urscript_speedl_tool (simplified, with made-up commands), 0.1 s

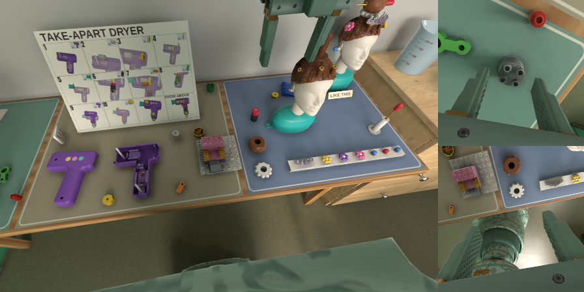R 116 194 305, 0 100 0, 99 0 16, 71. L -631 503 162, -1 100 0, 34 0 -94, 50. Base. Head -9 57. Camera 546, 0 84 54, 100 0 0

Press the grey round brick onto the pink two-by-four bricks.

right: speedl(in_tool([0.000, 0.000, 0.000, 0.00, 0.00, 0.00]), a=5)
right: rq_move(92)
left: speedl(in_tool([0.004, 0.004, 0.056, 0.00, 0.00, 0.00]), a=5)
left: rq_move(140)
set_base([0.000, 0.000, 0.00])
set_head([0.00, 0.00])
